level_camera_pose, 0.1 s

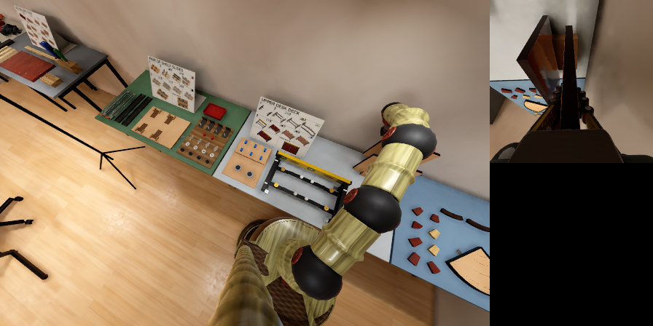R 833 821 446, 54 80 -27, 44 1 90, 15. Base. Camera 1054, 0 92 40, 100 0 0
R708705361554580473544501590015 B500500500

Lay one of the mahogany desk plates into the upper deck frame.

R708705361555579473544500590000 B500501500
